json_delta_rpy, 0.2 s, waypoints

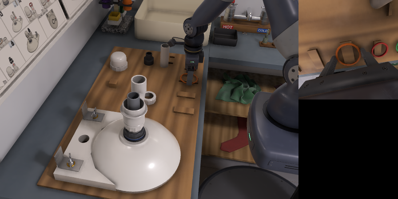R 392 -242 791, 0 0 -100, 12 -99 0, 72. Base. Camera 364 744 1494, 14 -75 -65, -98 -21 2

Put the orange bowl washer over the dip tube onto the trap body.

{"arm": {"position": {"x": 1.5, "y": 6.3, "z": 31.5}, "rotation": {"roll": -0.1, "pitch": -0.1, "yaw": 0.0}, "grip": 0.62}, "base": {"forward": 0.0, "left": -0.1, "turn_left": 0.0}}
